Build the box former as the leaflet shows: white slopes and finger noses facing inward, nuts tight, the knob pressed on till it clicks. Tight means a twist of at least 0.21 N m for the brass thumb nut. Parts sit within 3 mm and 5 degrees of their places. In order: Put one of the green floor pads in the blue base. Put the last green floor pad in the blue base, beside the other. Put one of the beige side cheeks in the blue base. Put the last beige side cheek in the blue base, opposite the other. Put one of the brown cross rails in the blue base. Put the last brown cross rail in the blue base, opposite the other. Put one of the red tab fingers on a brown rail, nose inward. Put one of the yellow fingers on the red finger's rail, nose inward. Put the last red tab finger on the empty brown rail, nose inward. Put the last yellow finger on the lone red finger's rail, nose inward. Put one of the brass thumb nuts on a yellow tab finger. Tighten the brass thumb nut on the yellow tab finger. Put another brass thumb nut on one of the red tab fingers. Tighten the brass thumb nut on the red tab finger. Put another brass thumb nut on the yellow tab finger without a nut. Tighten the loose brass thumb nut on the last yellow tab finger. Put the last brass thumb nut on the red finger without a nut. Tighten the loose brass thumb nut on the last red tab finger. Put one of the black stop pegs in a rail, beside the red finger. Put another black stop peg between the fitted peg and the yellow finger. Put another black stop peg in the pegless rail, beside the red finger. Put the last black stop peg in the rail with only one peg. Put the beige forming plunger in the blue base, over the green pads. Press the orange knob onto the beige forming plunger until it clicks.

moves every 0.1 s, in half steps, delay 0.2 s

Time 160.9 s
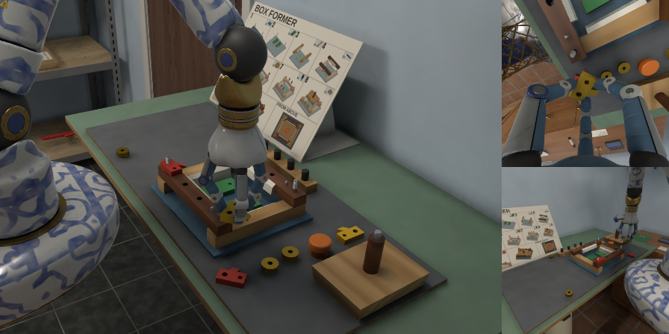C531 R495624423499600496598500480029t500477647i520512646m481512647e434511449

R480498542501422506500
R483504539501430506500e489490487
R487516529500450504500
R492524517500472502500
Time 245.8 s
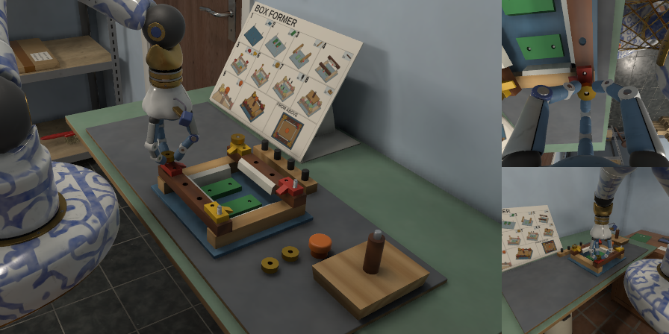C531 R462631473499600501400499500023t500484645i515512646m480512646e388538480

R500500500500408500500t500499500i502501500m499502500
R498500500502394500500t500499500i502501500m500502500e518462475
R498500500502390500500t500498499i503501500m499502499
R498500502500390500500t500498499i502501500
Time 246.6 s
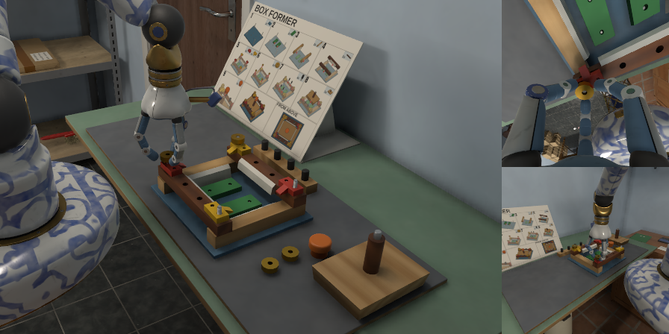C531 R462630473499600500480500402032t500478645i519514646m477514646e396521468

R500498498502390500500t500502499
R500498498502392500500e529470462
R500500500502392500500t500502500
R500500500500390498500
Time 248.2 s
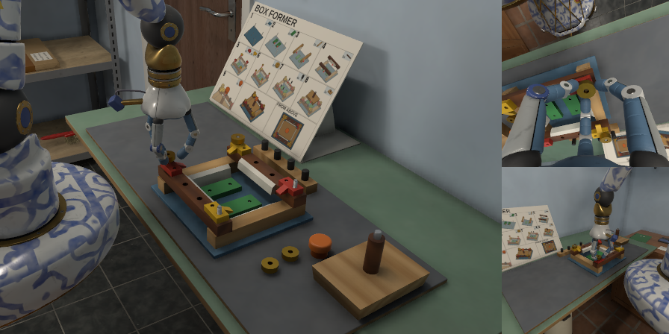C531 R462630473499600501515500599030t500480645i519514646m479513646e418505443

R500500500502390498500
R500500500502390500500e511498493
R500500500500392500500
R500500502500392500500
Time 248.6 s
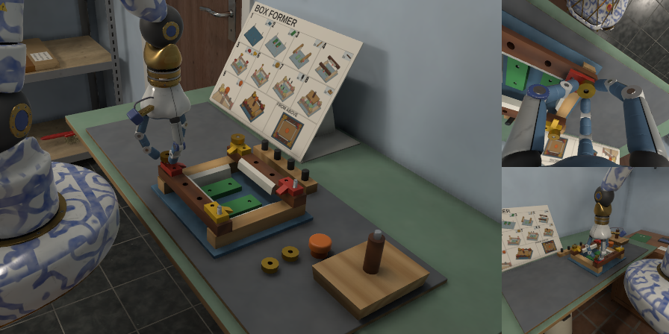C531 R462630473499600501430499572029t500480645i519514646m479513646e422504439

R500500500500392500500
R500500500502392498500t500501500
R498498500502402498500t500499500
R498498500500418500500
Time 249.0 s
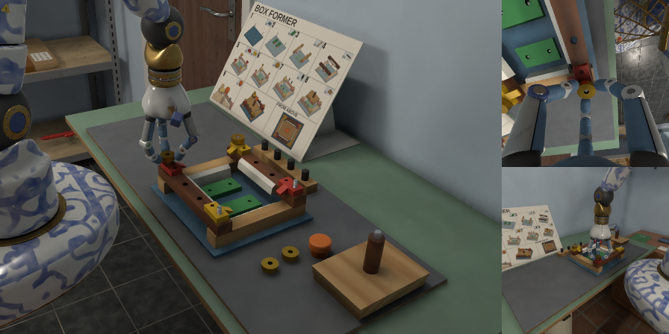C531 R462630473498600500400499498029t500480645i519514646m479513646e425504437

R500500500500452500500
hold
R500500498500498500500t500498500i501500500
Rt500497501i502499500m499500500
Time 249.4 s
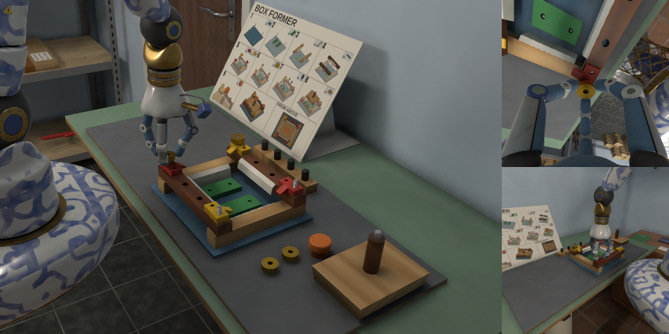C531 R461630473499600500412499452030t500479645i519514646m479513646e426504436

Rt500500501i500497500m501499500
R500500500t500502501i498496500m503498500
R500502500500502500500t500503501
R500502500500504500500t500504500i497498500m503498500
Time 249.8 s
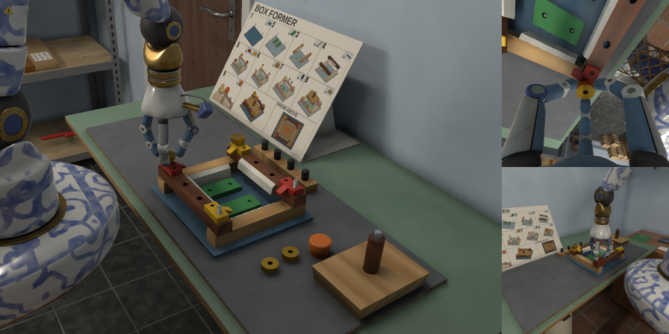C531 R461630473499600500413499451031t500478646i520512646m479512646e426504436

R500500500500510500500t500505500i500501500m499500500
R500500500500536500500t500503499i497499499m503498499
R500500500500566500500t500508496i489494495m511493495e489502509
R500500500500590500500t500513493i482489490m519489490
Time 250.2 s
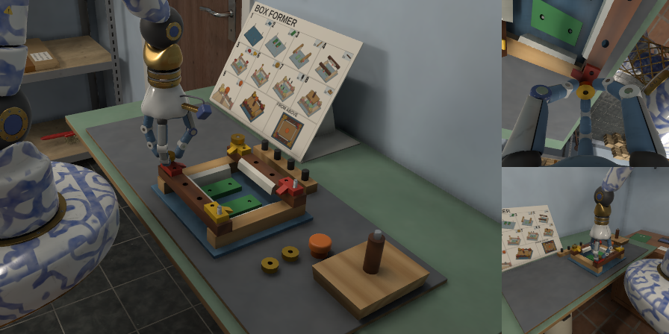C531 R462631473499600501407499463027t500481647i519511646m480512647e426504437

R498500500500604502500t500515492i480489489m520488489
R500498500500608502500
R500498498498608500500m517489490
R498498500498610500500e483502515
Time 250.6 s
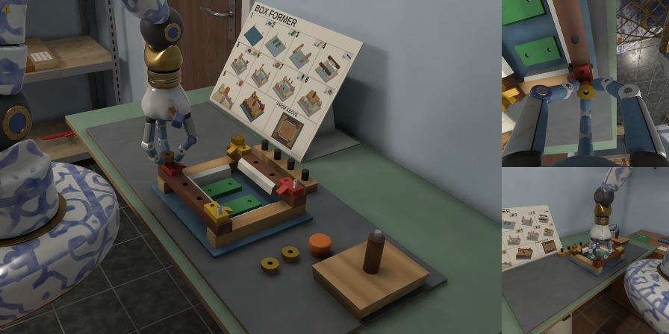C531 R462631473498600501403498525023t500482646i518509646m483510646e424504438

R500498500500608502500
R500498500500608502500
R500498500498608500500
R500498500498610500500e480504518
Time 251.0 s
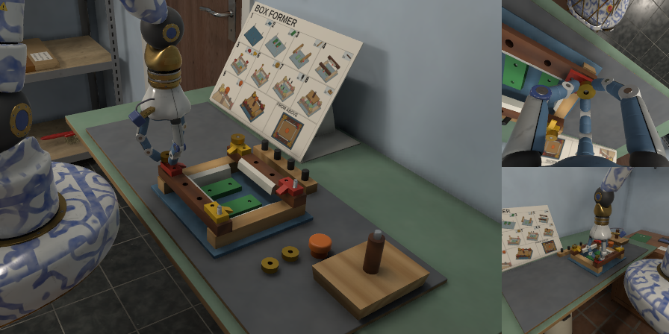C531 R461631473498600501452498588023t500482646i518509646m483510646e421505441

R500498500500610500500
R500500500500610500500
R500500500498608502500
R502498500498608502500
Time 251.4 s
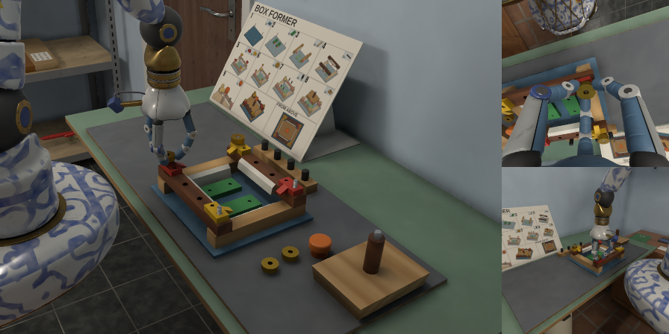C531 R461631473499600501542500591022t500482646i518509646m483510645e417506445

R502498500498610500500e474510524
R502500500500610500500i479491489m517491491
R502500500500610500500
R502498498498608500500e469516531
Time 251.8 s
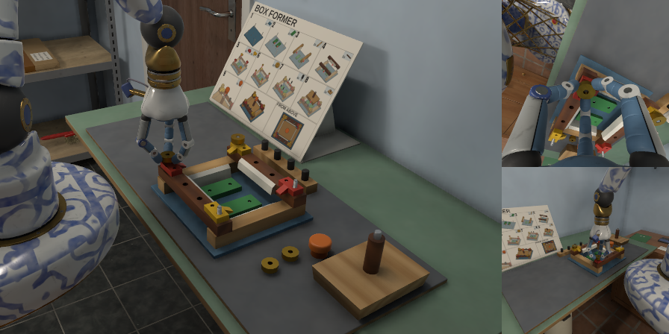C531 R461631473498600500591501541023t500481646i518509646m483510645e414507449

R502498498498608500500
R502500498498610500500
R502500498498610500500
R502500496498608500500e463530539
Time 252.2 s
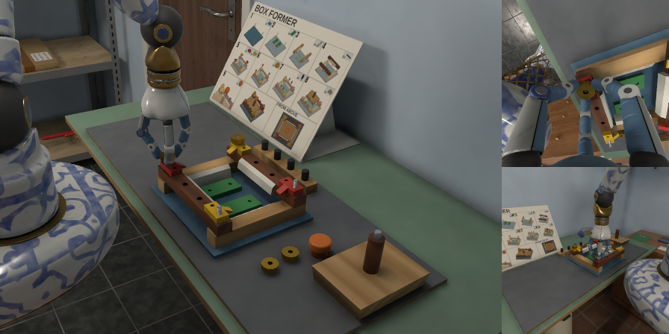C531 R461631473498600501588502452023t500481646i518508646m483510645e406511457

R502500496498610500500
R502500496498610500500
R502498496498610500500
R502498496498610500500
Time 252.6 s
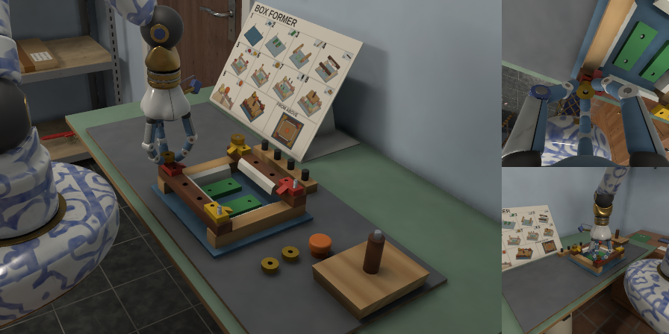C531 R461631474499600501535501406023t500481646i518508646m483509645e400516463

R501500494498610500500
R501500494498610500500
R501498494498610502500e475548538
R501498494498610502500
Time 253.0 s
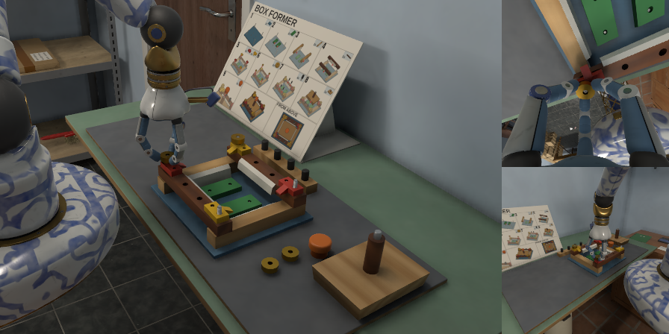C531 R461631474499600501455501411023t500481646i517509646m482509646e394524470

R500500496498606500500
R500500496498596500500
R500498496498582502500
R500498496498550502500i481491489m519492490
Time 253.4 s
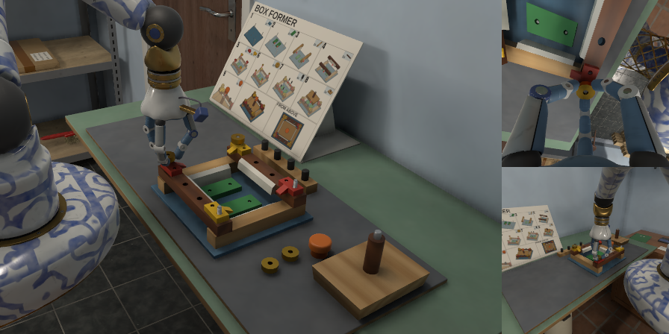C531 R461631474499600501402500478023t500481646i517509646m482509646e388536479

hold
hold
hold
Rt500508497i490495496m510495496
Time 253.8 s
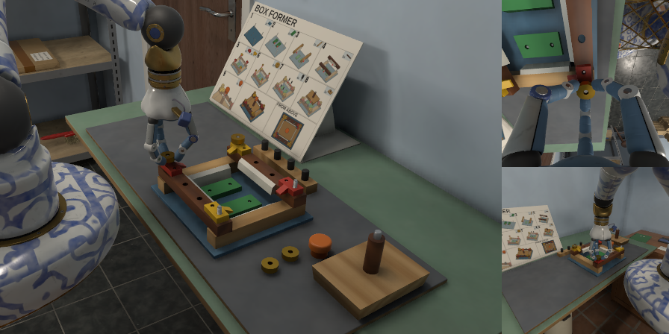C531 R462631474499600501400499500023t500482646i517509646m482510646e387538480

R498498496500492500500t500499500i499500500m500499500
R498498496500462500500i501500500m499500500
R500500496500432500500t500499500i501501500m499501500e509476487
R500500496500408500500t500499499i502501499m500502499
R500500498500396500500t500498499i503501499m500502499
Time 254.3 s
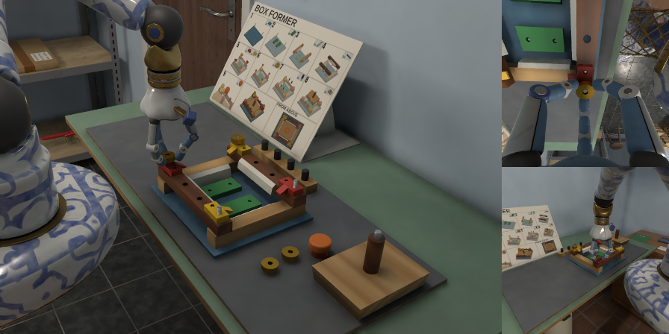C531 R461631473499600501402499482027t500479646i518510646m479510647e387537479

R500500500502392500500t500497499m499502499e520460474
R500500500502390500500t500498500
R498500500502390500500
R500500500502390500500i500501501
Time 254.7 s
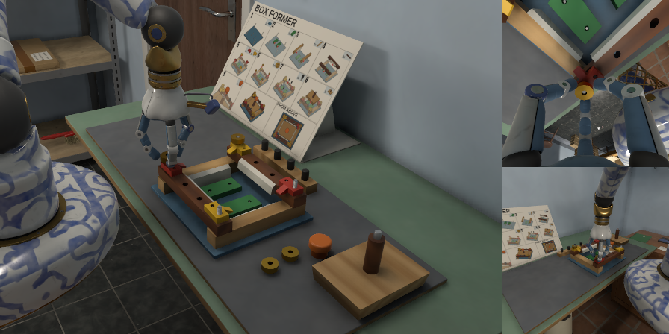C531 R462631473499600501451500413032t500476646i521511645m479512646e393526473

R500498500500390500500t500499501i501501501m500500501e525464466
R500498500500390498500
R500500500502390500500
R500500500502390500500e533468463
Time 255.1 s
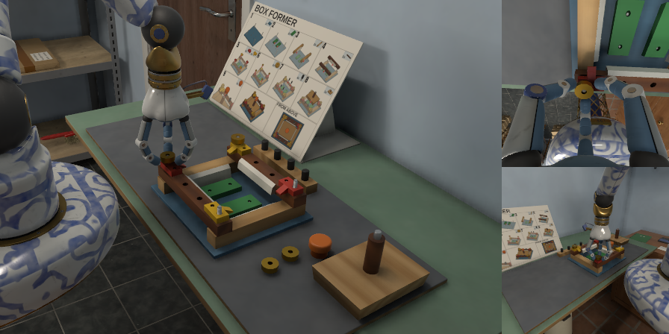C531 R461631473499600500521500402034t500475646i521512646m478513646e397520467

R502498500502392500500
R500498500502392500500
R500500500502390500500e531478467
R500500500502390500500
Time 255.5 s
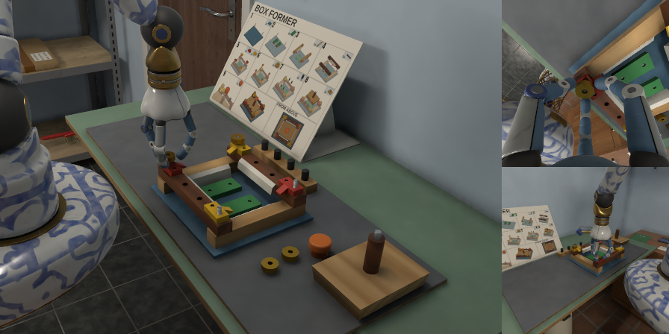C531 R461631473499600501586501449034t500475647i522512646m478513647e404513459

R500498502502392500500
R500498500502392500500
R500500500500390500500e522490478
R500500500500390498500
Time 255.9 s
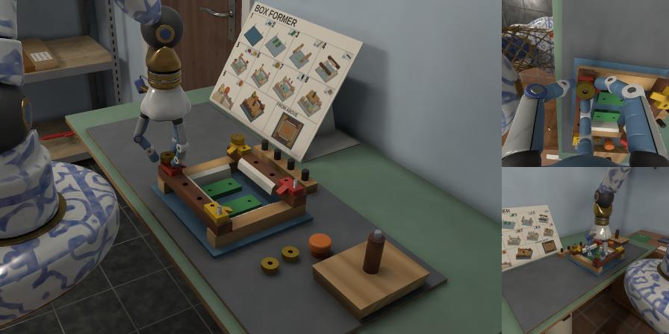C531 R461631473499600501596501528034t500475647i522512646m478513647e412508451

R500498500502392500500
R500498500502392500500
R500500500500392500500e515496487
R500500500500392500500
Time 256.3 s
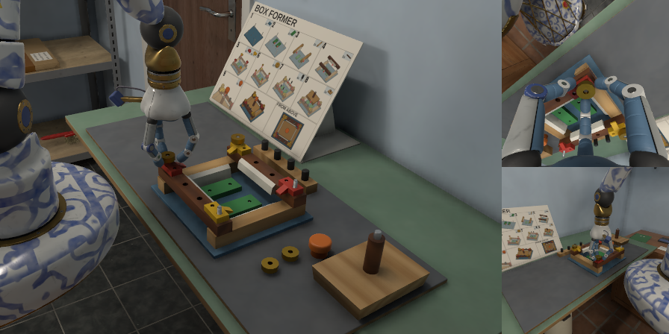C531 R461631473499600501534500594034t500475647i522512646m478513647e418506444

R500500500502390500500
R502500500502392498500
R500498500500390498500
R500498500500390500500
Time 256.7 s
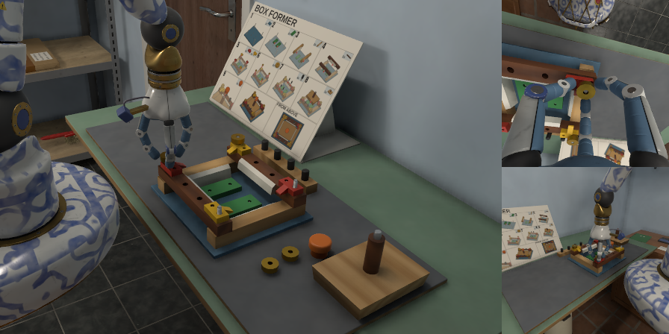C531 R461631473498600501464499593034t500475647i522512646m478513647e421505442

R500500500500392500500e509498493
R500500500502392500500
R498500500502390500500
R500500500500392498500
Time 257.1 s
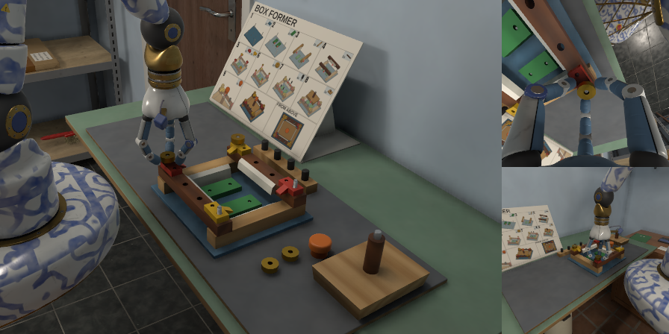C531 R462631473499600500407499537034t500475647i522512646m478513647e423505439

R500500500500402498500
R500498500502418500500
R500498500502454500500
R502500500500484500500
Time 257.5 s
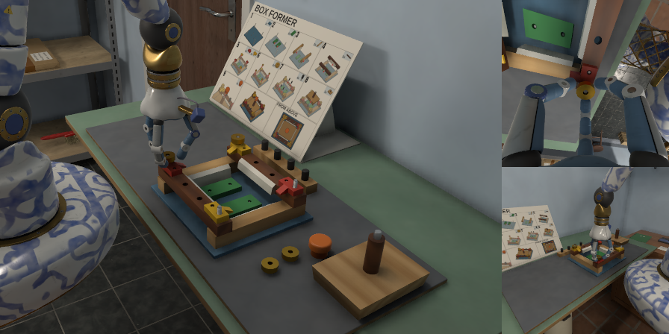C531 R461631473499600501410499456034t500475647i522512646m478513647e426504437

R500500500
hold
Rt500503500i498499500m502498500
R500498500500502500500t500505500i496498500m504497500
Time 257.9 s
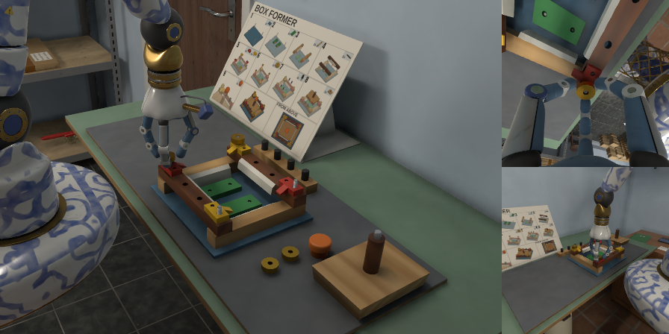C531 R461631473499600501413499450034t500475647i522512646m478513647e427504436

Rt500505500m504497500
R500498500500504500500t500505500i496498500m505498500
R500500500500510500500t500501500i496498500m501500500
R500500500500536500500t500503499i497498499m504498498
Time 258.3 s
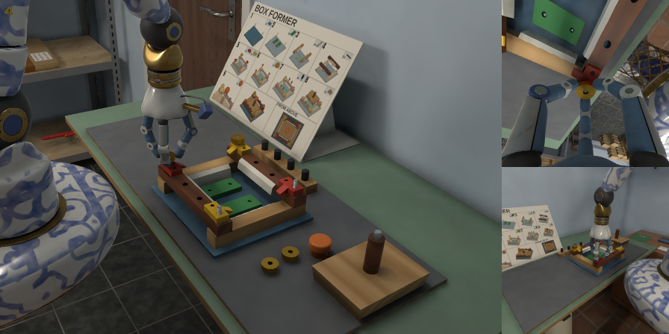C531 R461631473499600501413499452026t500479647i519511647m481511647e426504436

R500500500500566500500t500509496i489494495m512493494e489500511
R500500500500590500500t500513494i485493492m516489491
R500500500500604500500t500513494i483493491m517488490
R500500500498608502500t500514493i481493490m517487489
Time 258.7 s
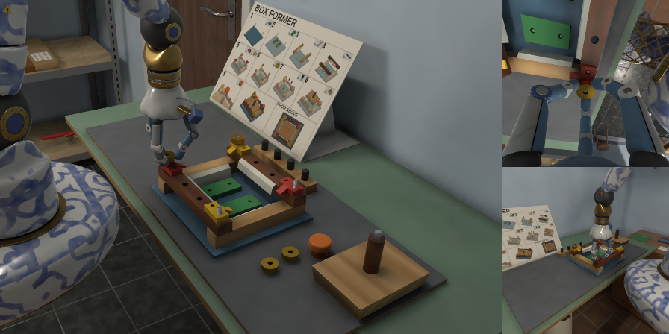C531 R461631473499600501400499494023t500481646i518508646m483511647e425504438

R500500500498608502500t500515493i479492489m519486488
R500500500500610500500
R500500500500610500500e483504515
R500500500498610502500i479493489
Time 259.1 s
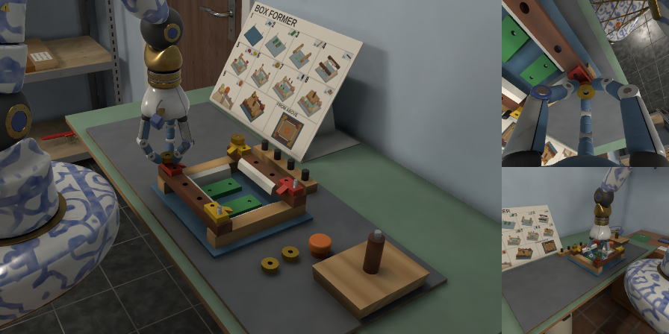C531 R461631473499600501427499569022t500482646i518508646m483511646e423504440

R502498502498610502500
R502500500500608500500
R502500500500610500500
R502500500498610500500i479494489m518485489e480506520
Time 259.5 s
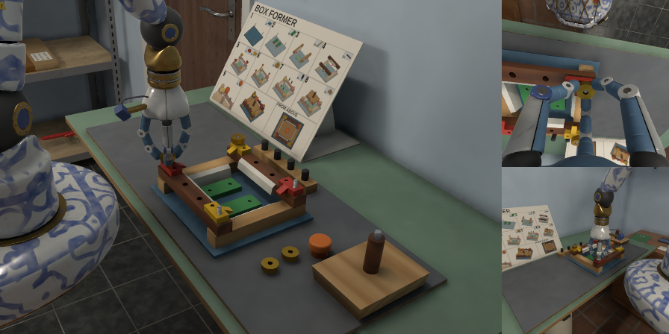C531 R461631473498600500491499600022t500482646i518508646m483511646e420505443

R502500500498610500500
R502500500500610500500
R504500498500610500500e476510524
R504500498498610500500
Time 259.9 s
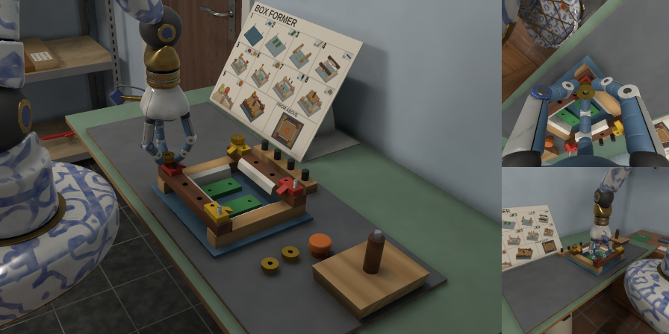C531 R461631473499600500567500574022t500482646i517509646m483510646e416506446

R502500496498610500500
R502500496500610500500
R502500496500608500500e471518534
R503500494498608500500
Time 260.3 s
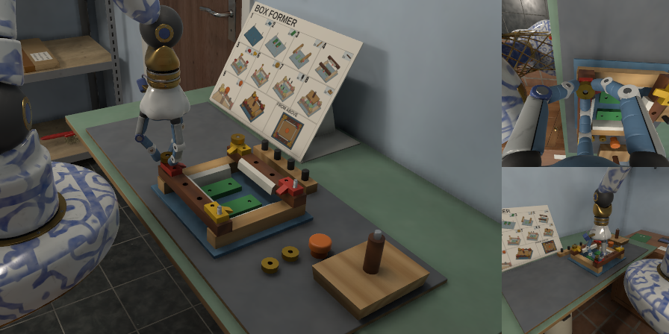C531 R461631474499600501600501501022t500482646i517509646m483510646e411509452

R503500494498608500500t500516492i479495489m519486488
R501500494498610500500
R501500494498610500500e464534541
R501500494498608500500
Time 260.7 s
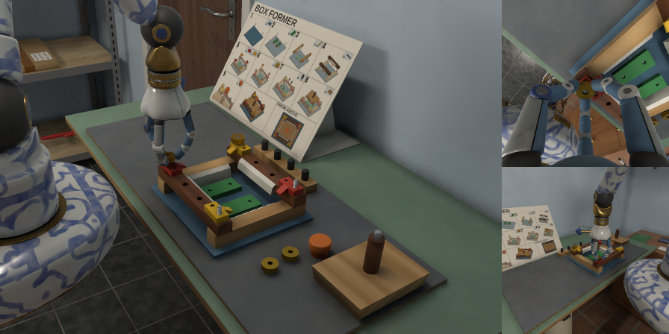C531 R461631474499600501561501421022t500481647i517509646m482509646e402514461

R499500494498608500500
R499500494498610500500
R499500494498610502500
R498500496498610502500e471546538
